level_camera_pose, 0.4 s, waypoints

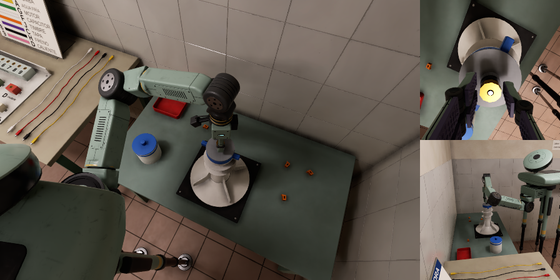R 14 673 353, 0 100 0, 0 0 -100, 35. Base. Camera 1029, -3 88 47, 100 3 0
R504668338500600500500500400035 B500500500

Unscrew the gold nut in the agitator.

R503668338500600500556500417022
